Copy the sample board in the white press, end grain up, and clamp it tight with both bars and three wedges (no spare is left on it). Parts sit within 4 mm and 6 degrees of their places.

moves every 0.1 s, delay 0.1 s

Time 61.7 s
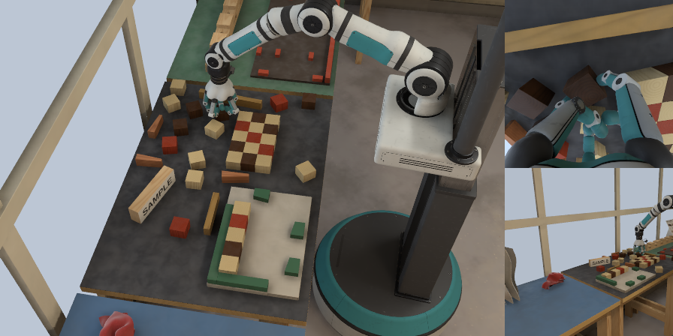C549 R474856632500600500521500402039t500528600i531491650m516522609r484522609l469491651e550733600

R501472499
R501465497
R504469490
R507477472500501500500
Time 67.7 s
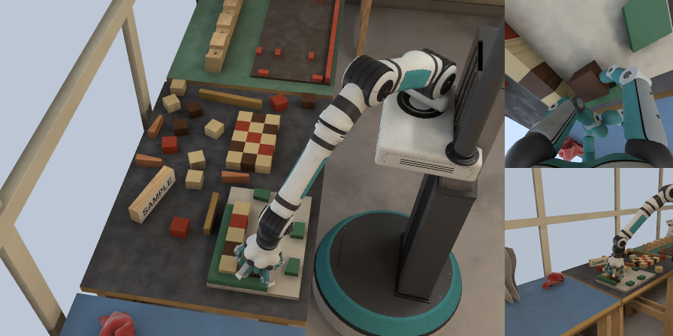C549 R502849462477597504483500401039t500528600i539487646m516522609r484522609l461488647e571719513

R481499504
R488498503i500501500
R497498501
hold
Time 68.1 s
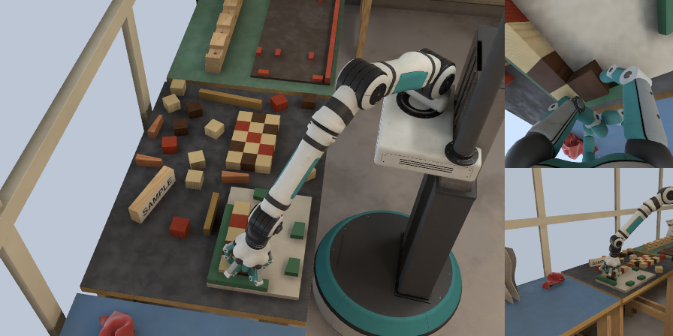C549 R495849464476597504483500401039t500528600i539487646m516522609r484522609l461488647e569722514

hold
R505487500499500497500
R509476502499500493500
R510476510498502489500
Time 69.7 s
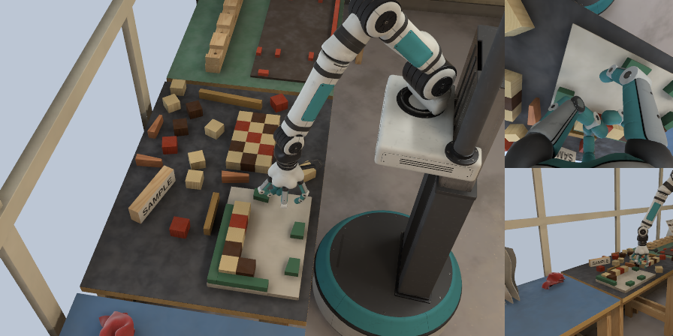C549 R527842526498600500433498426039t500528600i539487646m516522609r484522609l461488647e576692545

R528502558500514499500
R527502558501515499500
R526503555501514499500
R520507541501511499500
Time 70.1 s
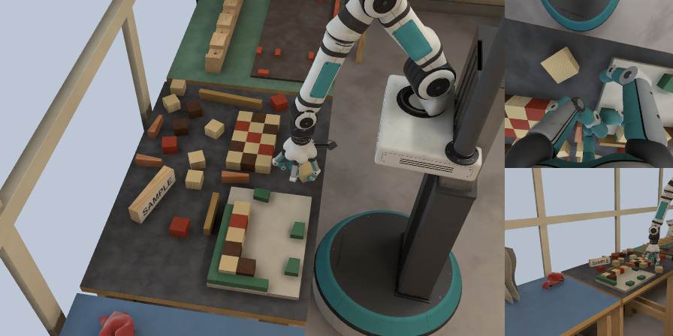C549 R539844551499600499418499443039t500528600i539487646m516522609r484522609l461488647e578687557

R513510526501507500500
R506507512
hold
R501499501500500500500
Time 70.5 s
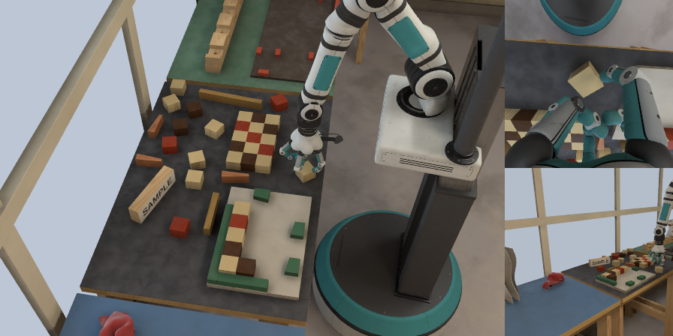C549 R544847561500600500413500450039t500528600i539487646m516522609r484522609l461488647e577688564

hold
hold
R500509501
R499518501
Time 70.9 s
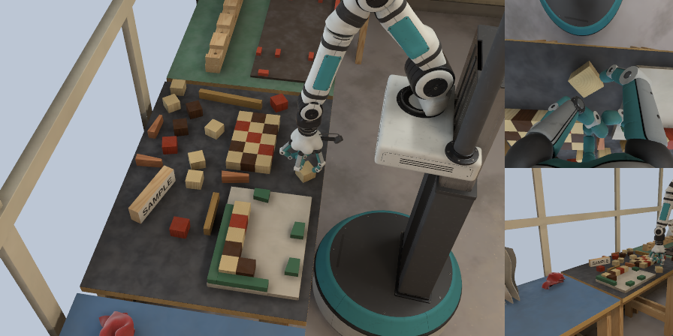C549 R544847561500600500413499450039t500528600i539487646m516522609r484522609l461488647e577688564

R499520501
R500517500
R502509500
R502502501
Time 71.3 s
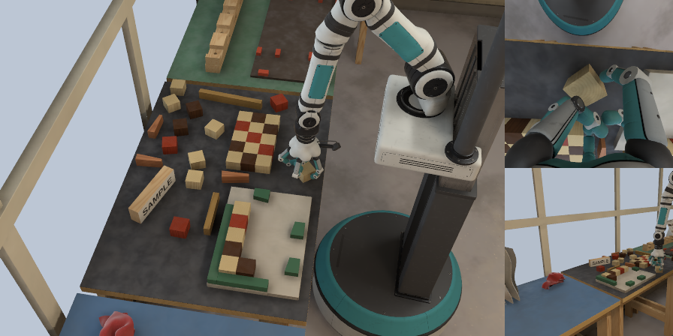C549 R543855561500600500413500450039t500528600i539487646m516522609r484522609l461488647e569694563

hold
hold
Ri493502501l508502500
Ri495502502l505502501
Ri495502501l505502501
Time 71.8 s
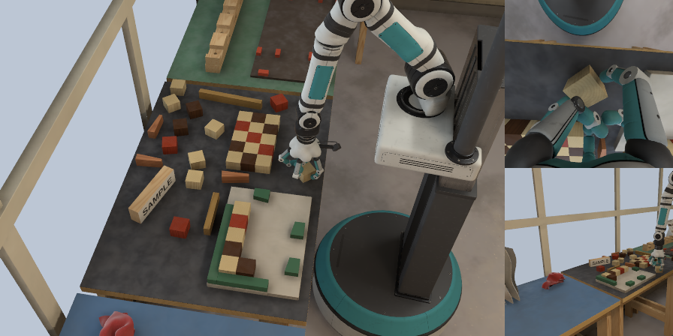C549 R543856561500600500413500450039t500528600i538487647m516522609r484522609l462488647e569694563

Ri495502501l505502501
Ri494502501l506502501
Ri493502500l507502500
Ri493502500l507502500
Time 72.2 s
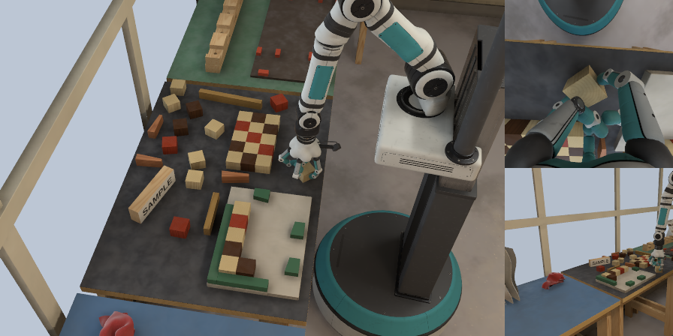C549 R544856561500600500413500450038t500528600i532489649m516522609r484522609l469490649e569694563

Ri492503499l508502499
Ri491502499l509502499
Rl509501498
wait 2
R501486500
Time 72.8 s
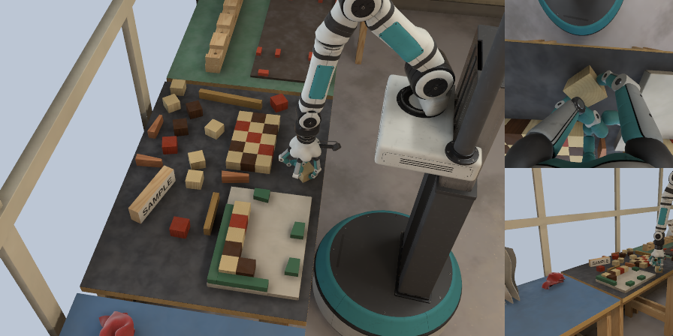C549 R544855561500600500413500450039t500528600i531491651m516522609r484522609l470491650e569694563

R501471499
R499465496500499500500
R496468489500497500500
R488478471500491500500
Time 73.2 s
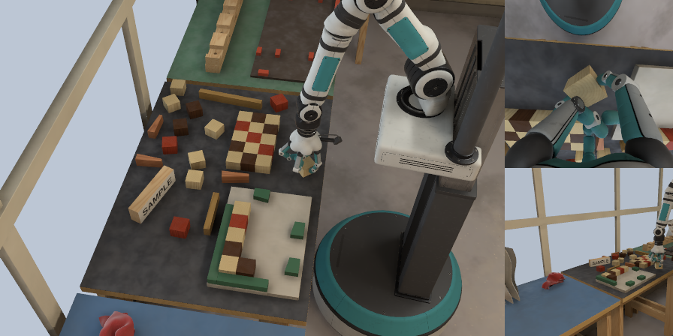C549 R543848561500600500413499450039t500528600i532491651m516522609r484522609l470491650e578687563

R481488453500486499500
R477494443500483499500
R476496441499482500500
R476496441499482500500
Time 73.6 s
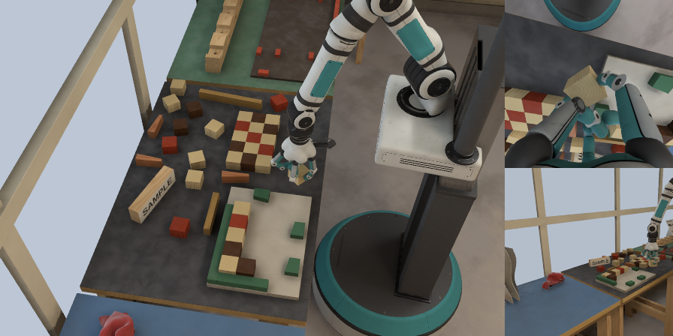C549 R537839545500600500422500437038t500528600i532491651m516522609r484522609l470491650e581686555

R476496441499482500500
R475496440499482500500
R475496440499482500500
R476496440499482501500
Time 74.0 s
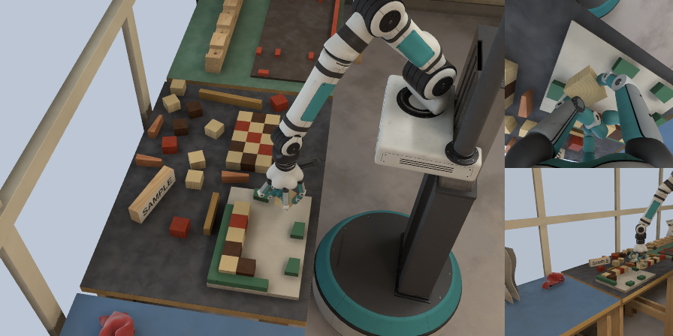C549 R524838515500600501445501416039t500528600i532491651m516522609r484522609l470491650e577692542

R476495441499482501500
R476495442499482500500
R478497445499483500500
R484504459499488501500
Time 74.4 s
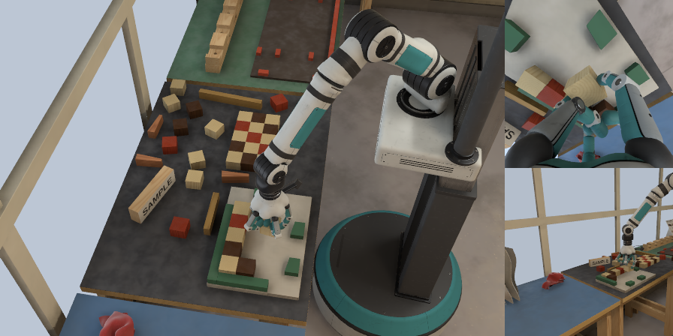C549 R514837492500600501467501406039t500528600i532491651m516522609r484522609l470491650e573702530

R491509475499493501500
R496506489499496500500
hold
R501499501
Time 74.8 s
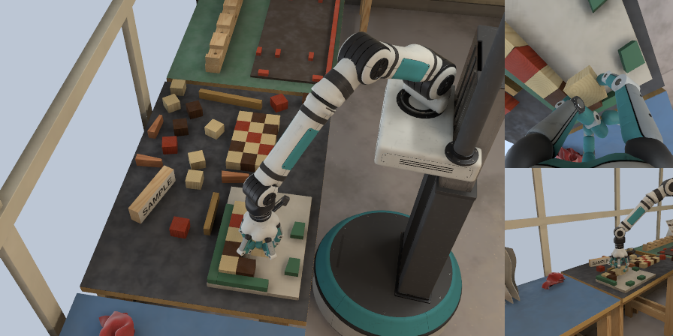C549 R507839476500600500483500401039t500528600i532491651m516522609r484522609l470491650e569711524

hold
R501501501
R501508501
R500516500
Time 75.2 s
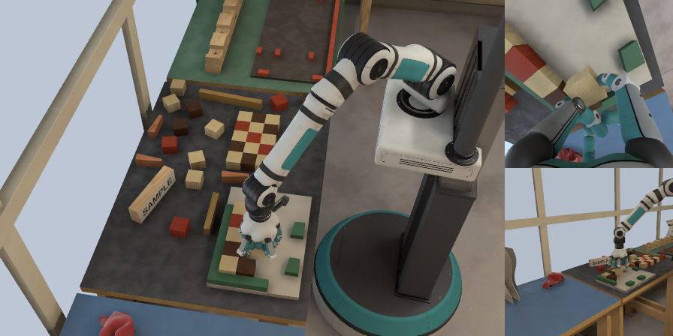C549 R507840476501600500484500401039t500528600i532491651m516522609r484522609l470491650e569711523

R500519499500499500500
R500519499
R501514499
R501510499
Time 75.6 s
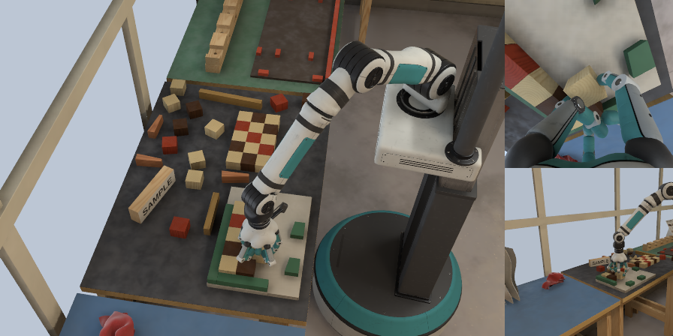C549 R506848475501600500485500401039t500528600i532491651m516522609r484522609l470491650e566716521

hold
R501501500
hold
R501499501
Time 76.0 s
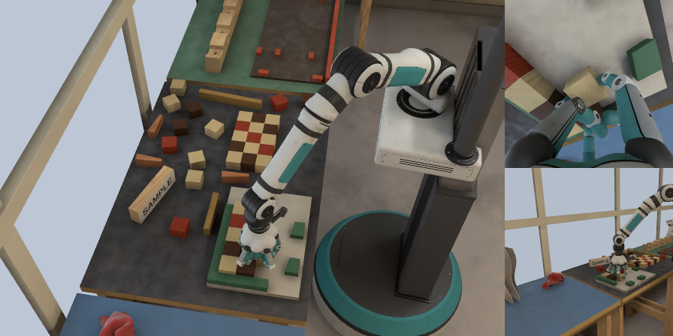C549 R506851475501600500485500401039t500528600i532491651m516522609r484522609l470491650e566718521

Ri505498500l492498500
Ri508497500l493498500
hold
Ri505498499l495498499
Ri503499498
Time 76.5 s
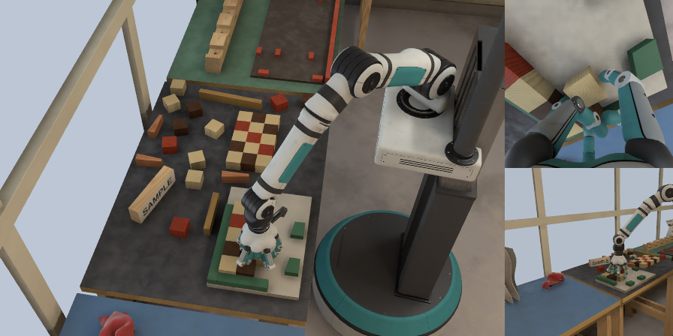C549 R506851475501600500485500401039t500528600i538488651m516522609r484522609l463489650e566718521

Ri503499498l497498498
Ri501499498
Ri500499498l499499498
Ri498500498l500500498
hold
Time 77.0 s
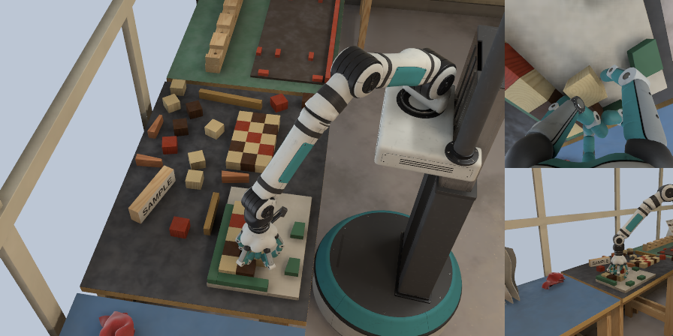C549 R506851475501600500485500401039t500528600i540487649m516522609r484522609l461487648e566718521

hold
R502496500502500510500
R502494499504500520500
R499493498503500519500
R489495500501500512500
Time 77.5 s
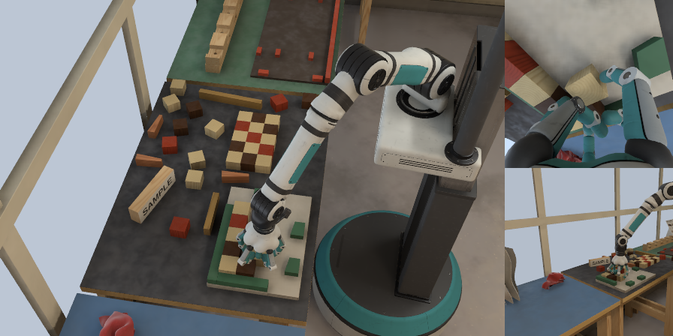C549 R506850475491600502485501401038t500528600i538488647m516522609r484522609l461487647e570714519

R481498503
R480499504
R486499503
R495499501i500500499
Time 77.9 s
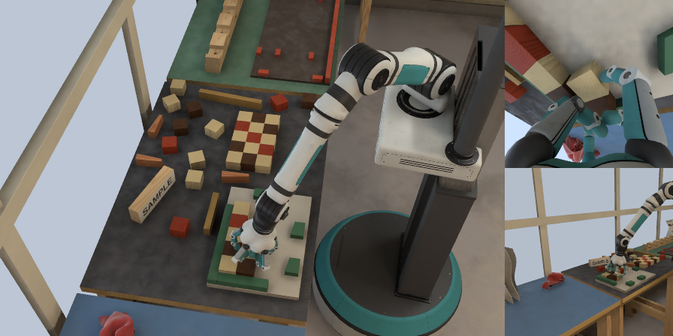C549 R500849475476597504485500401039t500528600i539488647m516522609r484522609l461487647e569715519

hold
hold
Ri499500500
R503493501500500499500
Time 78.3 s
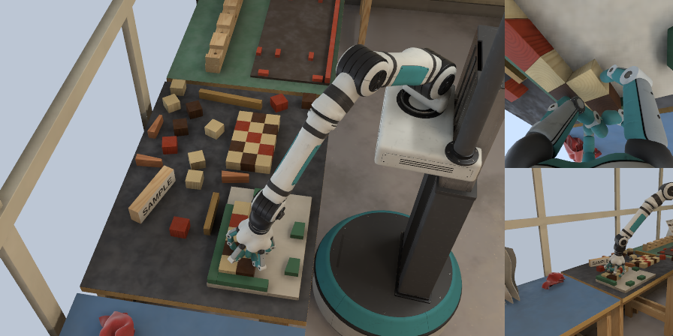C549 R497849475476597504485500401039t500528600i539488646m516522609r484522609l461487647e568716519

R506484501499500497500
R506478501499500492500
R504478502498500486500
R501483501497500486500
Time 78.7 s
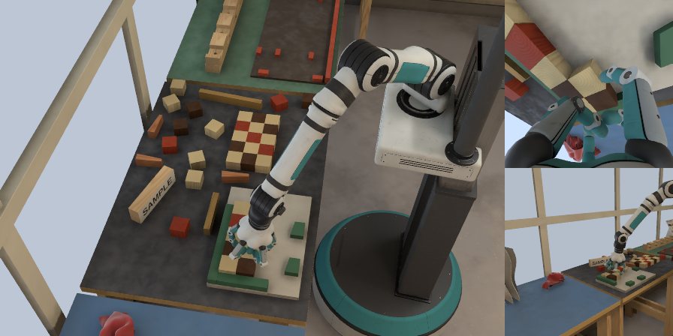C549 R499844476482598503484501401039t500528600i539488646m516522609r484522609l461487647e569713521

R501492500498500492500
hold
hold
R501498501
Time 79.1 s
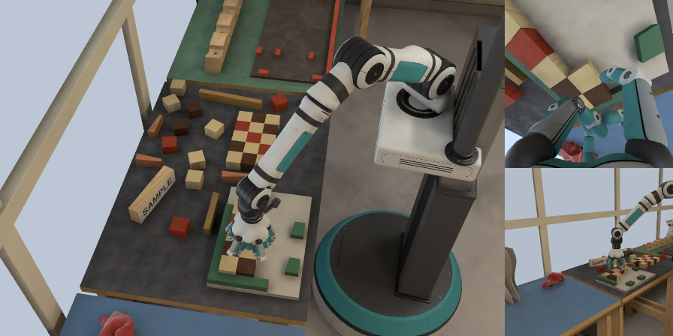C549 R500840475495600501484500401039t500528600i538488646m516522609r484522609l461487647e567713523

hold
hold
R501498502
hold
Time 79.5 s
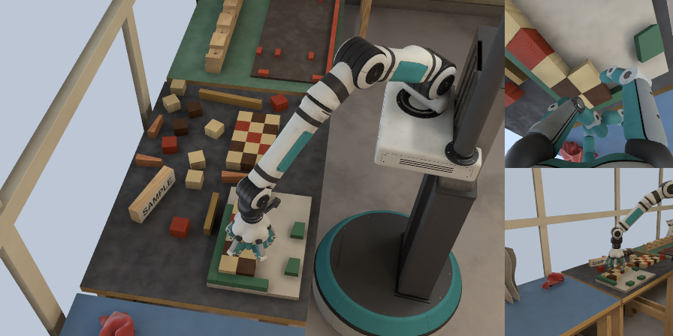C549 R500839475495600501484500401039t500528600i538488646m516522609r484522609l461487647e567713523

hold
hold
B503501500
B511504500
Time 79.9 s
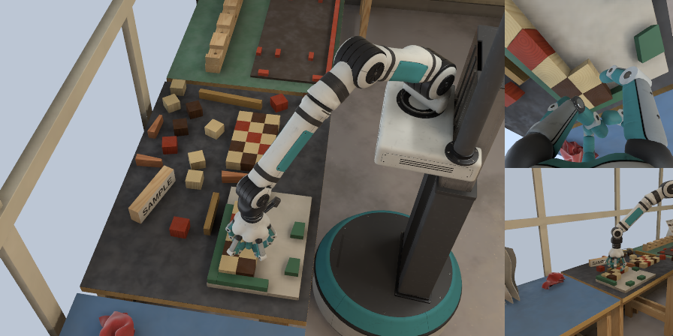C549 R500839476495600501484500401039t500528600i538488646m516522609r484522609l461487647e567713523

B523508500
B533511500
R497501501 B540514500
B543515500
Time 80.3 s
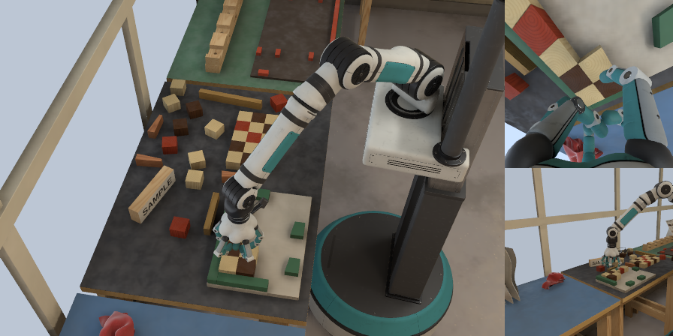C549 R491839475495600501485500401038t500528600i538488646m516522609r484522609l461487647e558713522

B542514501
B537512501
B529510500
B519507500
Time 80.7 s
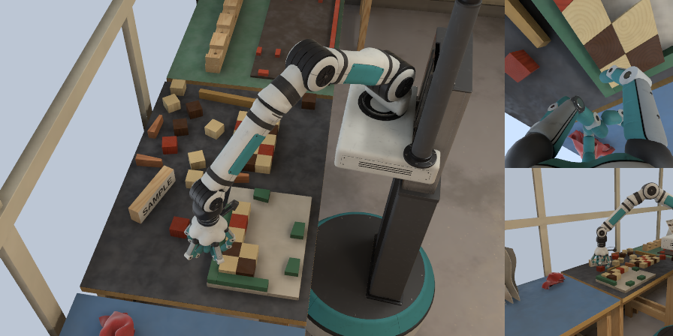C549 R469840473495600501485500401039t500528600i538488646m516522609r484522609l461487647e539713521

hold
hold
hold
hold
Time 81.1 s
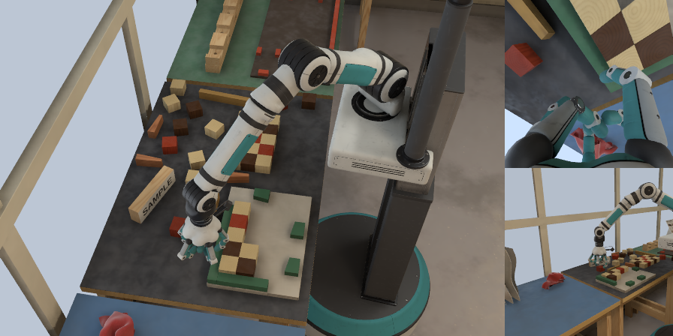C549 R466839473495600501485500401039t500528600i538488646m516522609r484522609l461487647e534713521

hold
hold
hold
hold
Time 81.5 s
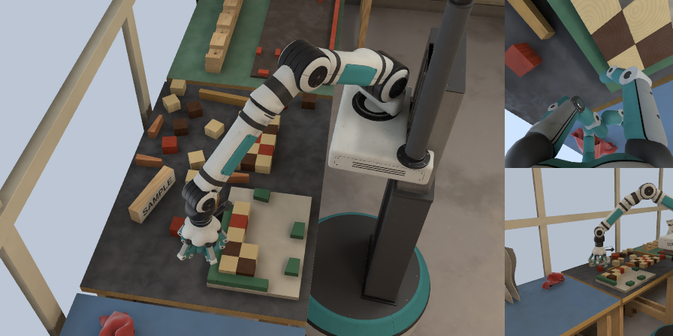C549 R466839473495600501485500401039t500528600i538488646m516522609r484522609l461487647e534713521

R493500512500501500500
R484502524500501499500
R475504537499502498500
R469505545499503498500
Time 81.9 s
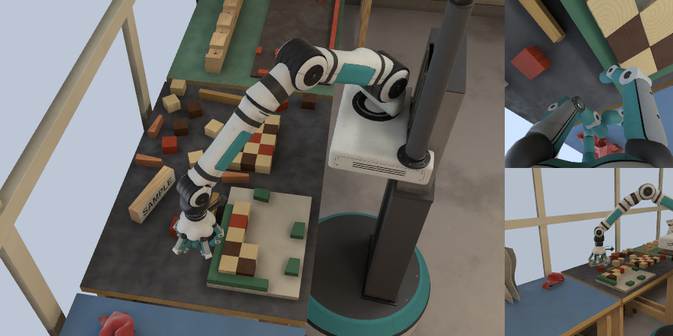C549 R463840478496600501484500401039t500528600i538488646m516522609r484522609l461487647e532714523

R467506549500503498500
R469507546500503498500
R477509535
R486511522500501500500
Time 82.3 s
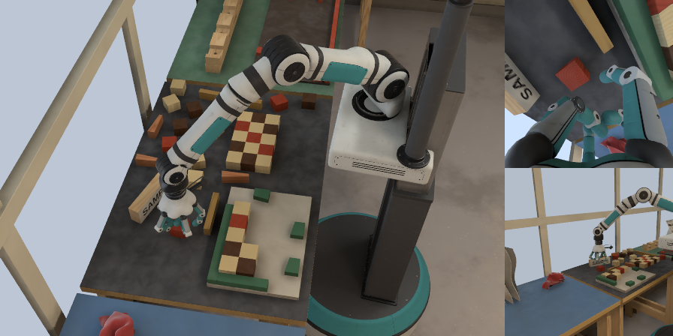C549 R447844500500600500479500402038t500528600i538488646m516522609r484522609l461487647e523719532

R495507510500501500500
hold
hold
R501499501
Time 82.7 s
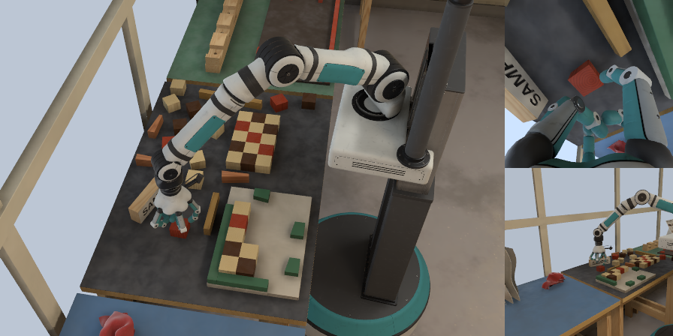C549 R445847504500600500478500402039t500528600i538488646m516522609r484522609l461487647e520722535

hold
R501504500
R502513500
R502519500
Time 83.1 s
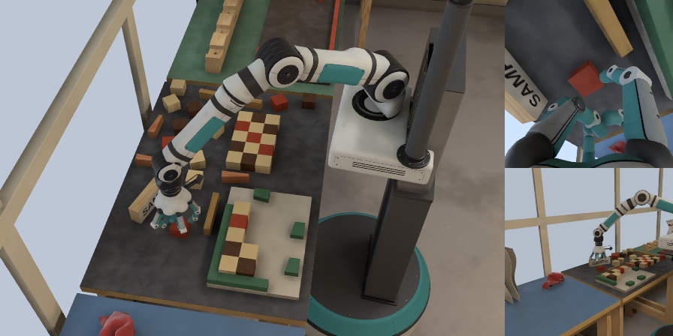C549 R445848504500600500478500402039t500528600i538488646m516522609r484522609l461487647e520723535

R501519501
R501514501
hold
hold
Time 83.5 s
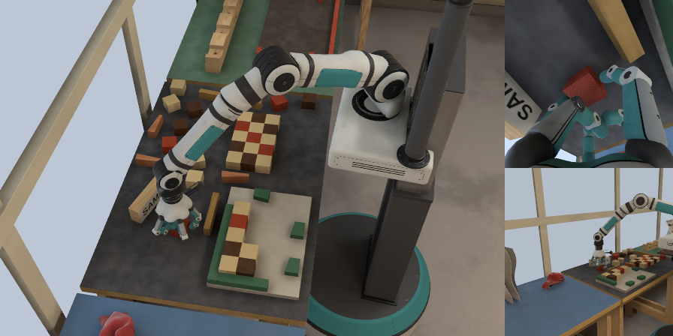C549 R445856504500600500478500402039t500528600i538488646m516522609r484522609l461487647e518728534

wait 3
R501499500
hold
hold
R502499501
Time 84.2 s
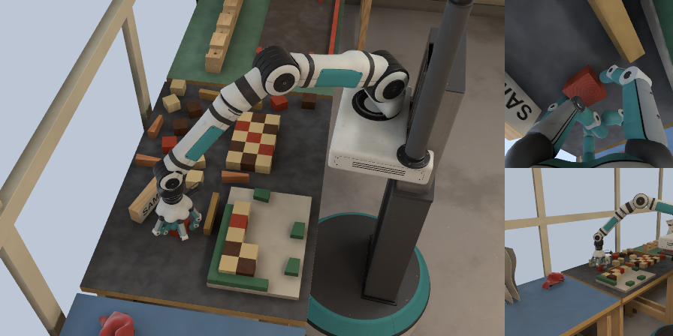C549 R445856503500600500478500402039t500528600i538488646m516522609r484522609l461487647e518728534

hold
Ri494502501l507502501
Rl505502502
Ri495502501l505502501
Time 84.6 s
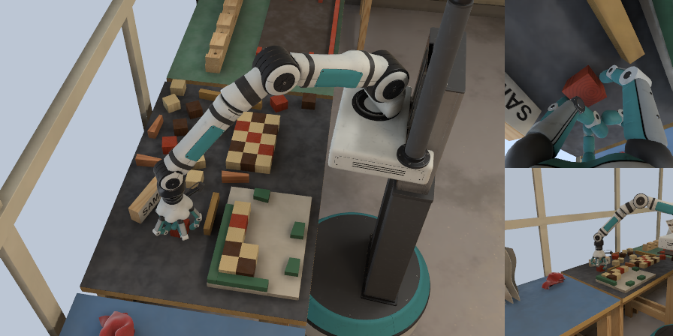C549 R445856503500600500478500402039t500528600i538488646m516522609r484522609l461487647e518728534

Ri494502501l505502501
Ri494502501l506502501
Ri494502501l507502500
Ri494502501l508502500
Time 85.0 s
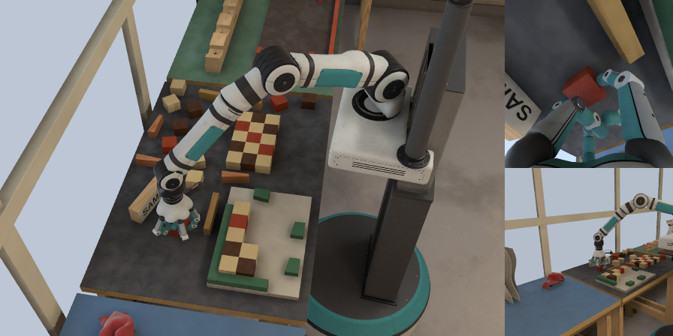C549 R445856503500600500478500402039t500528600i531490648m516522609r484522609l468490649e518728534

Ri493501500l509502499
Ri491501499l509502498
Ri491501498
R501500500
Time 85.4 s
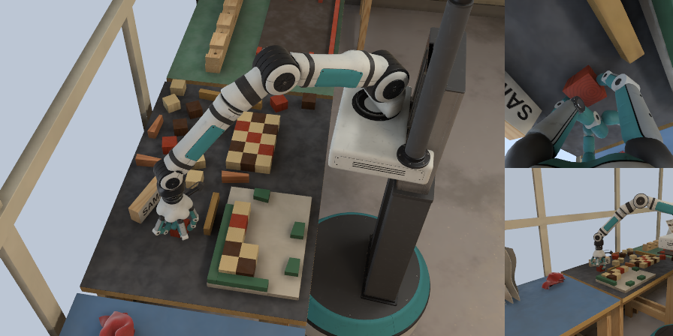C549 R445856504500600500478500402039t500528600i531491651m516522609r484522609l469491650e518728534

hold
hold
R501485500
R502469500
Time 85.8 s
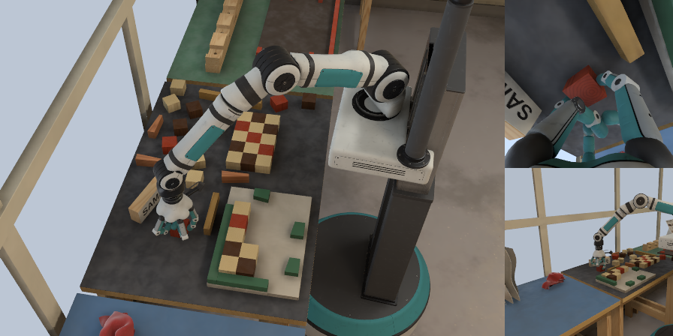C549 R445856503500600500478500402039t500528600i531491651m516522609r484522609l469491650e518728534

R507463499
R516467498
R535477493500499500500
R554487488
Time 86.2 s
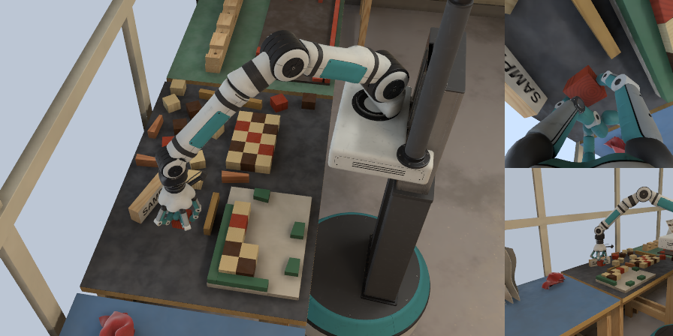C549 R450841502499600499478499402039t500528600i531491651m516522609r484522609l469491650e523717535

R564492486500499500500
R566493486500499499500
R566494487500498499500
R566495487
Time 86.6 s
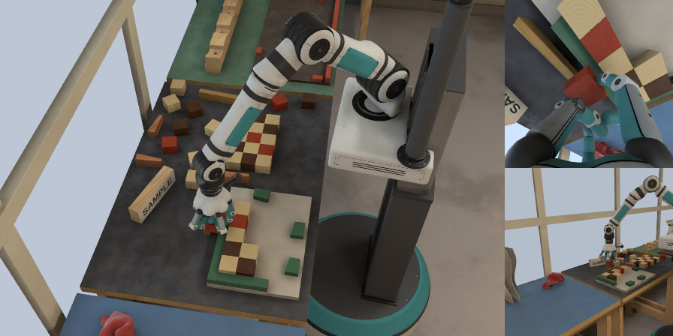C549 R477838496500600500480500402039t500528600i531491651m516522609r484522609l469491650e536702532

R565495486
R561497487500499499500
R547503491
R529508495
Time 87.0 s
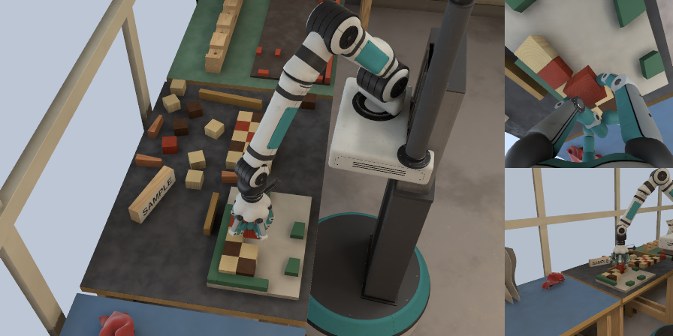C549 R504837489500600500482500402039t500528600i531491651m516522609r484522609l469491650e550693529

R513507498
hold
R501499501
hold
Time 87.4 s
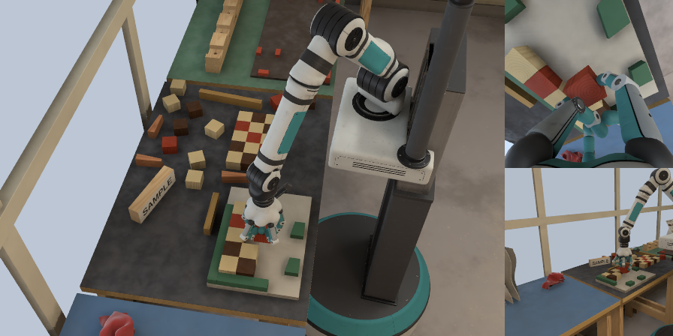C549 R509840488500600500482500402039t500528600i531491651m516522609r484522609l469491650e552692527

R501500501
R501508500
R500517500
R500519499500501500500
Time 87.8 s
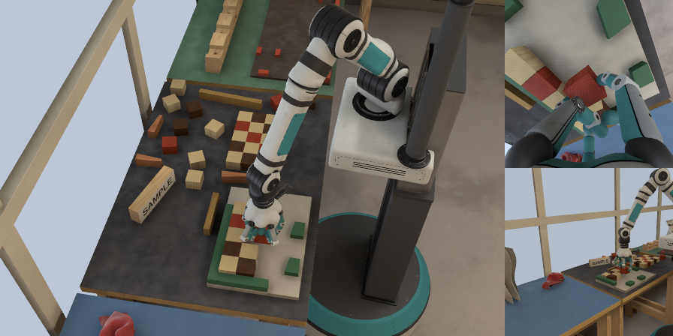C549 R509841488500600500482500402039t500528600i531491651m516522609r484522609l469491650e551693526

R500517498
R501514498
R501510499
R501504500
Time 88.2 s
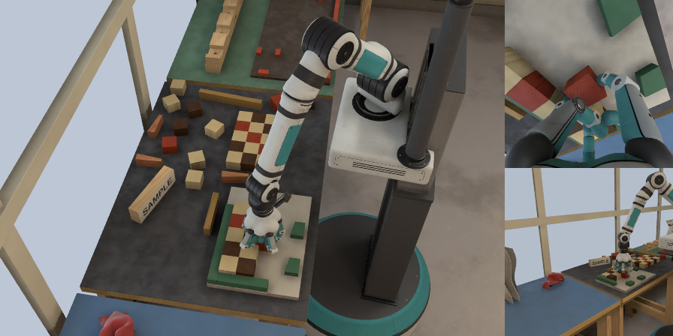C549 R509850487501600500481500402039t500528600i531491651m516522609r484522609l469491650e547699522

hold
R501499501
hold
Ri505498500l492498500
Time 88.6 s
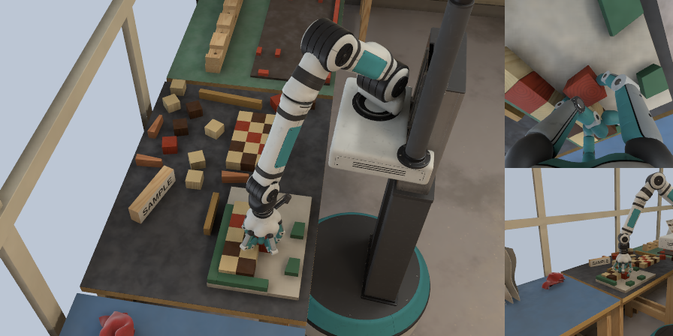C549 R509851487500600500481500402039t500528600i531491651m516522609r484522609l469491650e547699522

Ri508497500l493498500
Rl493498500
Ri505498499l495498499
Ri503499498l497498498
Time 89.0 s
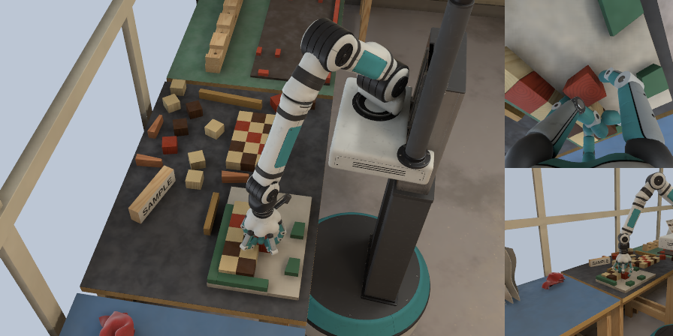C549 R509851487500600500481500402039t500528600i537489651m516522609r484522609l463489650e547699522

Ri503499498
Ri502499498l500499498
Ri500500498
Ri499500498
Rl500500499
